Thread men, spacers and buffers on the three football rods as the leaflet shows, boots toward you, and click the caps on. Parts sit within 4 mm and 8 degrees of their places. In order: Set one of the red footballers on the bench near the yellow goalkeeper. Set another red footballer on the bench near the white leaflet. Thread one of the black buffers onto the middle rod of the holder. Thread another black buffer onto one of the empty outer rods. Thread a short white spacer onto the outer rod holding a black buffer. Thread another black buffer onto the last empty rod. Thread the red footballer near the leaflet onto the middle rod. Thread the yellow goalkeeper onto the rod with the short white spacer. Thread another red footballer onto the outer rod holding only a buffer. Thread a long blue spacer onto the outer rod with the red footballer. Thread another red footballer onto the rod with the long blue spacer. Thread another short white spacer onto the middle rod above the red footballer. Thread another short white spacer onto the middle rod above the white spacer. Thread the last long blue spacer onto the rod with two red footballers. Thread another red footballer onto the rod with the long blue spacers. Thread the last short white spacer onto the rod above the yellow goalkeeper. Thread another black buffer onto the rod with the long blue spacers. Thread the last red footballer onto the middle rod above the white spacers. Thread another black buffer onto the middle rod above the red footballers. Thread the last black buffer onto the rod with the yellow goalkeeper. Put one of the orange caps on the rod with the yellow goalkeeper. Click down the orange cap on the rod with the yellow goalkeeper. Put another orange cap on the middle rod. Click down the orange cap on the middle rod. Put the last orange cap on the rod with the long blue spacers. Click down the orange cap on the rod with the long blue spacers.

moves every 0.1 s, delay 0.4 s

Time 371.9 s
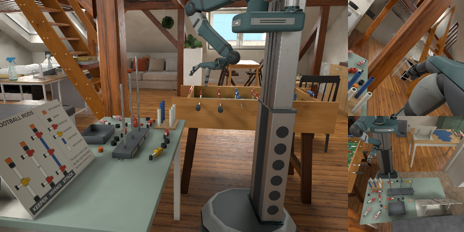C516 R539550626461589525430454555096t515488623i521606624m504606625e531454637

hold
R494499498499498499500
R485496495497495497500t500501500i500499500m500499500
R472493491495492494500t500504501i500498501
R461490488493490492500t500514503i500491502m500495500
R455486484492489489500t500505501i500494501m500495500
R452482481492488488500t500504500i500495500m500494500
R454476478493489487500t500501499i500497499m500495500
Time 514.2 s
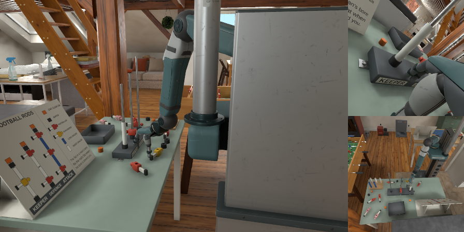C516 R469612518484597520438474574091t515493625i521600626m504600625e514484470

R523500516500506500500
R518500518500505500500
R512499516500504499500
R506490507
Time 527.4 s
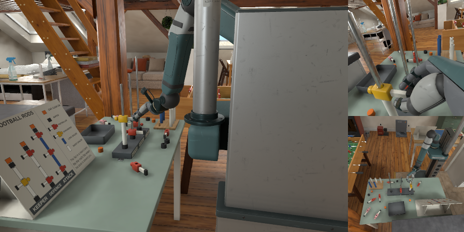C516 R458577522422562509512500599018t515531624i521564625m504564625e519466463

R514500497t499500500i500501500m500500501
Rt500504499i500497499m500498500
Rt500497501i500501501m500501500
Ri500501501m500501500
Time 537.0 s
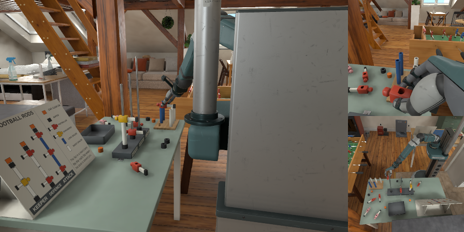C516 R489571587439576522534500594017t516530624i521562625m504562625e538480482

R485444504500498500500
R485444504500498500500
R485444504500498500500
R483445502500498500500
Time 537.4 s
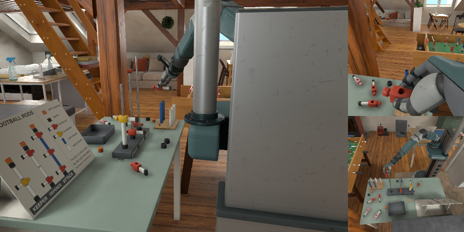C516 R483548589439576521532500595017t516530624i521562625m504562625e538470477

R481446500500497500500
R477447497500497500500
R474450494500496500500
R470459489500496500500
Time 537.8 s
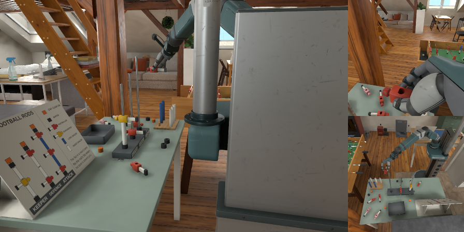C516 R476524591439577519529500596017t516530624i521562625m504562625e537465474

R469470485500495501500
R473487485500496501500
R480502488500497500500
R488513493500498500500
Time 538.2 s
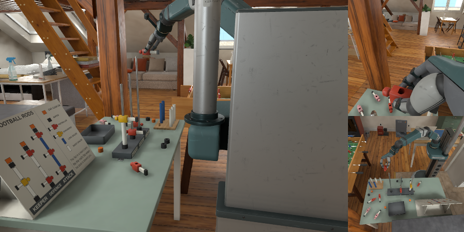C516 R466504588438577516524500597017t516530624i521562625m504562625e534466472

R494517497
R498512499
hold
hold
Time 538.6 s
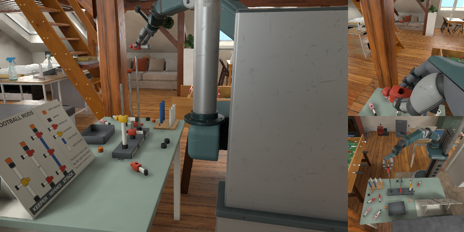C516 R457503584437577513520500598017t516530624i521562625m504562625e530466471

hold
R501501500
R501503500
R501504501
R500504501
R500505500
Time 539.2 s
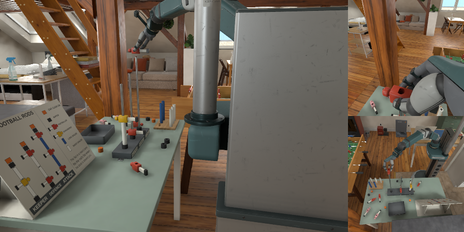C516 R457506583437576513520500598017t516530624i521562625m504562625e530466471

R500505500
R501504500
R501505500
R500505500
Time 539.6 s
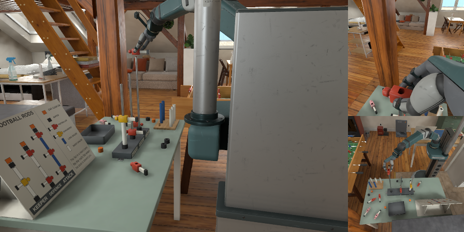C516 R457508584437576513520500598017t516530624i521562625m504562625e530466471

R500505500t500513497m501494498
R500504500
R500504500
R500504500
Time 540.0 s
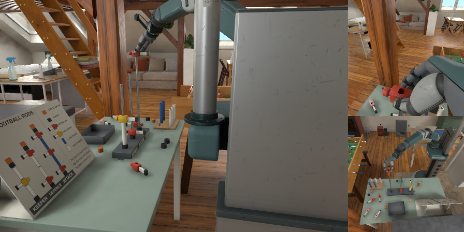C516 R457510584437577513520500598017t516530624i521562625m504562625e530467471

hold
hold
hold
R501510499
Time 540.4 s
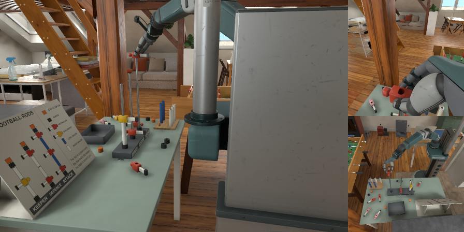C516 R457512584437576513520500598017t516529625i521561625m505562625e530467471

R501523500
R500538500
R500547500
R500553500
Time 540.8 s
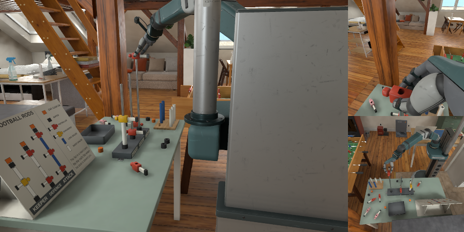C516 R457513584437576513520500598017t516529625i521561625m505562625e530467471

R501556500
R501558500
R501558500
R500558500
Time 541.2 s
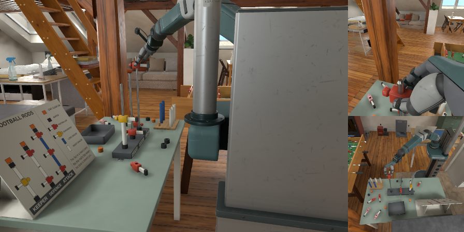C516 R457529584437577513520500598017t516529625i521561625m505562625e529472474

R500558500
R501557500
R501557501
R501557501
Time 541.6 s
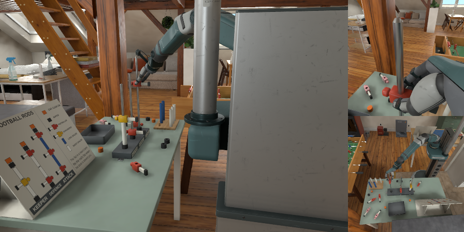C516 R457554584437577513520500598017t516529625i521561625m505562625e526483478

R501557500
R501552500
R501545500
R501533500
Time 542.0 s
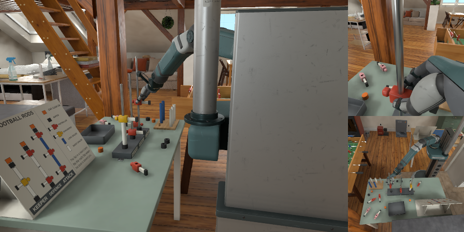C516 R457581584437577512520500598017t516529625i521561625m505562625e524499481

R501523500
R501511500
Rt501510497i500495498m500495498
Rt500504499i500498499m500498499
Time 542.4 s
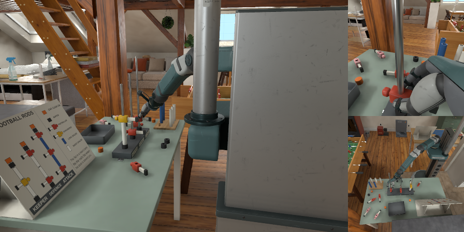C516 R457599584437577512520500598017t516529625i521561625m505562625e524517482

R500500500t500499500i500501500m500501500
Rt500497500i500503500m500504500
Rt500495500i500505500m500505500
Rt499491499i500510500m500510500
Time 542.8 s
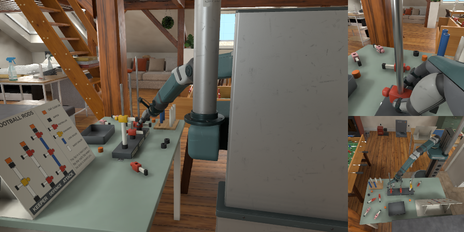C516 R457603584437577513520500598018t516529625i521562625m505562625e524521482

Rt499494499i500508500m500508500
Rt500497500
hold
Rt500501500
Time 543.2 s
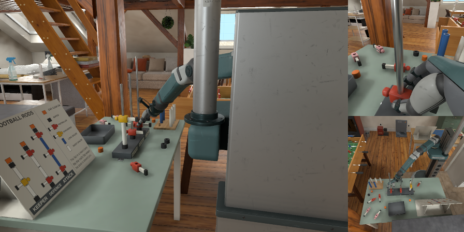C516 R457603584437576513520500598026t516525625i521565625m505566625e524521482

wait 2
R510497499500501500500
R521494497501502499500
R526489495502500497500
R524486493502498494500i500501500
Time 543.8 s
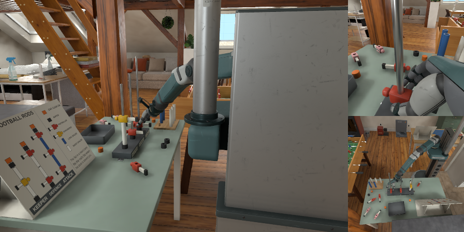C516 R457603584437576513520500598036t515521624i521572625m505573625e524521482

R523477491503495492500t500504500i500498500m500498500
R523470487504493490500t499500500i500501500m499500500
R522465476504491488500t500505500i500497500m500498500
R519465465503489486500t500499500i500500501m500499500
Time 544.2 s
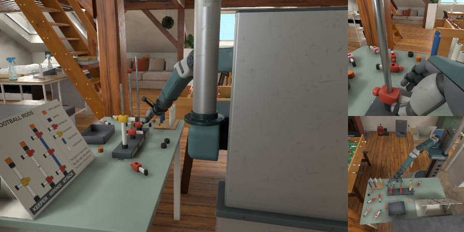C516 R465600582439578514520498598036t515521624i521572625m505573625e527507483

R514471456502488486500i500499500
R510479450501487487500
R507484446500487487500
R506485444500486487500
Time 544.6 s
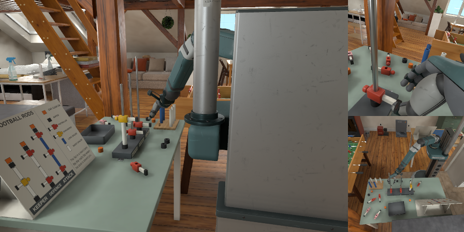C516 R475588574450586513509490599032t515524624i521571625m504572625e530484480

R504486444500485488500
R503486444500485488500
R503487444500485488500
R503488443500484489500
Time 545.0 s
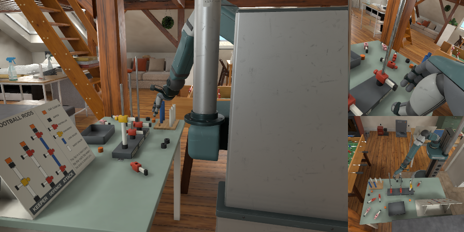C516 R480579551467594507486488598034t515522624i521571625m504571625e531465471

R502488443500484489500
R502489444500484489500
R502489447500484490500
R502490451500485491500
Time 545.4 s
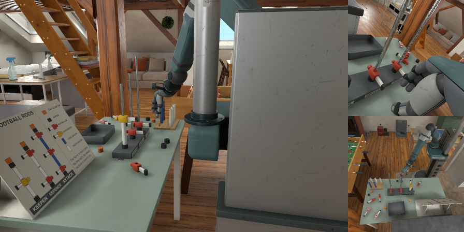C516 R482574530480598503466491594034t515522624i521571625m504571625e533452459

R500492461500487493500
R499495471500490495500
R499498484
R499499494499498499500
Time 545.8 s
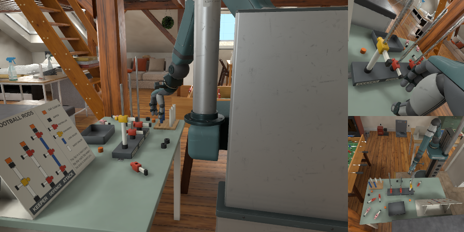C516 R484569508494600501445496583034t515522624i521571625m504571625e535442447

hold
hold
R499500500500500500500 B500500501
B500500510
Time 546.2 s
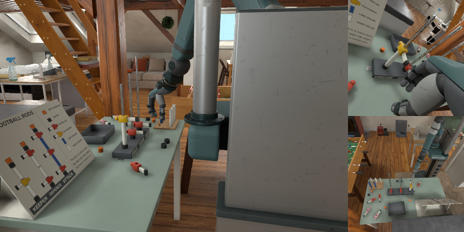C516 R485567498500600501436499577034t515522624i521571625m504571625e536439443

R500500500 B500500523
R500500499 B500500532
B500500525
B501500511
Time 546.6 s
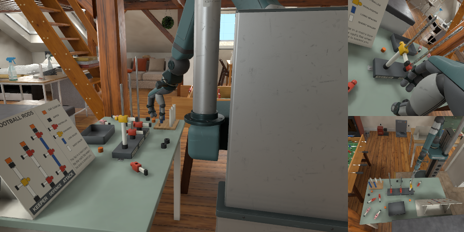C516 R484567498500600500435500576034t515522624i521571625m504571625e535440443

B506500501
B514500498
B523500499
B531500499
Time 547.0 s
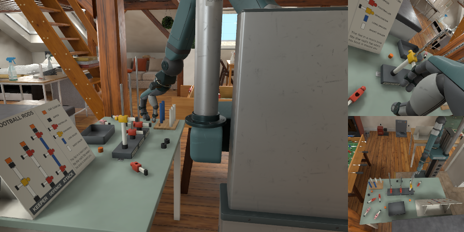C516 R477567492500600500430500571034t515522624i521571625m504571625e532440441

B539500500
B545500500
B552500500
B557500500
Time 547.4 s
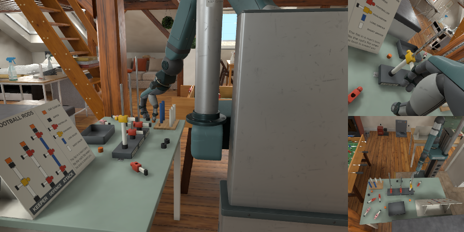C516 R478567498500600500430500571034t515522624i521571625m504571625e533440449

B562500500
B566500500
B570500500
B572500500
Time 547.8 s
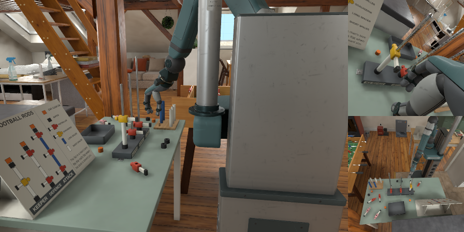C516 R481567518500600500430500571034t515522624i521571625m504571625e537440470

B574500500
B574500500
B574500500
B572500500
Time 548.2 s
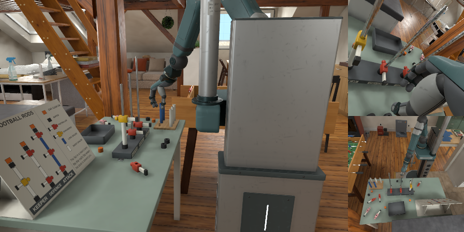C516 R485567546500600500430500571034t515522624i521571625m504571625e541440499

B570500500
B567500500
B562500500
B557500500
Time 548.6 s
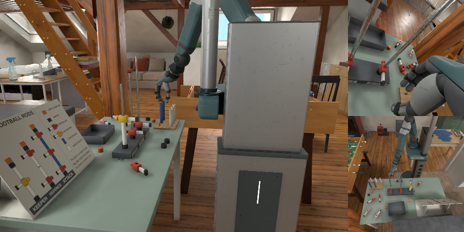C516 R490567577500600500430500571034t515522624i521571625m504571625e546440529

B552500500
B546500500
B539500500
B531500500
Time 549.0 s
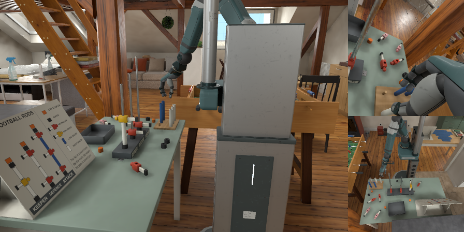C516 R494567604500600500430500571034t515522624i521571625m504571625e550440555

B523500500
B515500500
B508500500
hold
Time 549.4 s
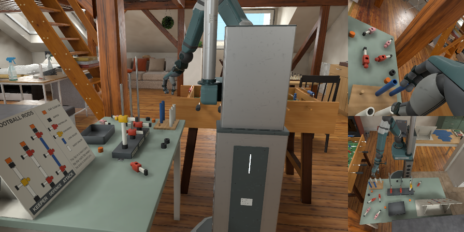C516 R497567622500600500430500571034t515522624i521571625m504571625e553440572

hold
hold
hold
R491503502500499500500
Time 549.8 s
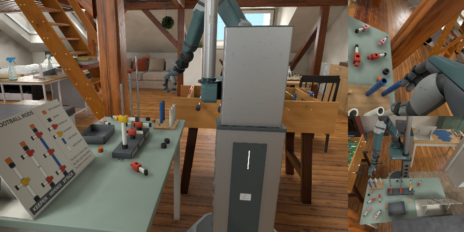C516 R498567628500600500430500571034t515522624i521571625m504571625e553440576

R480507503500497500500
R472515504500496500500
R471522504500497500500
R476529503500497500500
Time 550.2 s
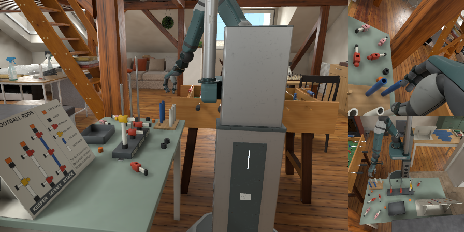C516 R498567628500600500430500571034t515522624i521571625m504571625e553440577

R484533502
R492534501
R497531500
R500529499
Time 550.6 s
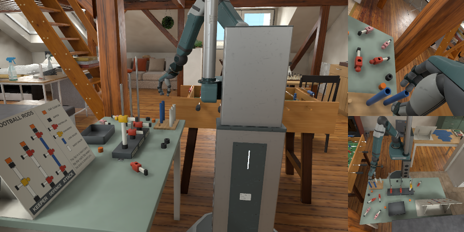C516 R487574630500600500427500568034t515522624i521571625m504571625e543448582

R500528499t500504500i500496500m500495500
R500524500
R500518500t500504500m500495500
R501510500t500504500i500496500m500495500
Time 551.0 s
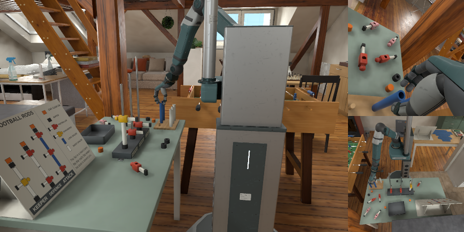C516 R484588630500600500426501567034t515522624i521571625m504571625e536458588

Rt500504500i500496500m500495500
Rt500504500i500496500m500495500
Rt500504500i500496500m500495500
Rt500504500i500496500m500495500
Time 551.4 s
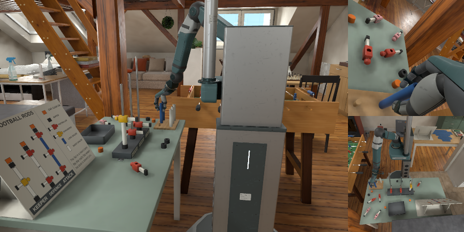C516 R484597630500600500426500567025t515526624i521567625m504566625e533464591

Rt500504500i500496500m500495500
Rt500499500i500496500m499500500
Rt500506498i500497499m500498499
Rt501514496i499494498m500496498
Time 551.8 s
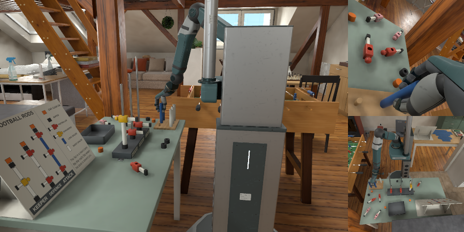C516 R484598630500600500426500567016t515531624i521562625m504560625e533464591

Rt501517495i499493497m500495498
R500498500t501512497i499494498m500496498
R500489500t501512497i500492498m500495498
R500478499
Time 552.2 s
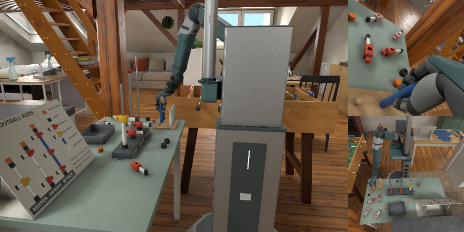C516 R484598630500600500426500567013t515531624i521560625m504558626e533464591

R500468498500500500500i500492497
R498461497500499500500
R496455493500498500500
R493450488500497500500
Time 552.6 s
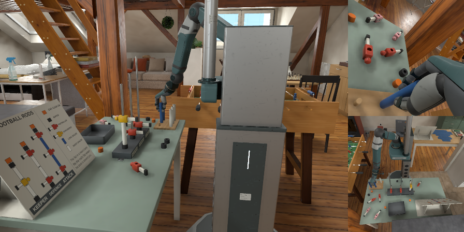C516 R484595630500600500426500567011t515533624i521560625m504558625e535460589

R491448484500496500500
R490448483500496500500t501514495i499492497m501494497
R490449482500496500500t502516495i499490497
R489450481499496500500t502518494m501493497
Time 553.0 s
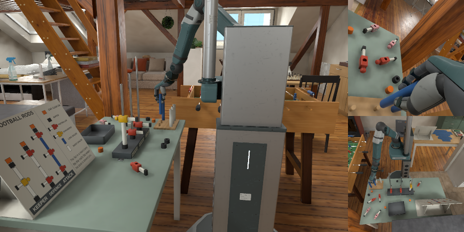C516 R483578628500600500425500566011t515533624i522560625m504558625e542448581

R488450480499495500500i499489496
R488450480500495500500
R488450480500495500500
R488450479500495500500
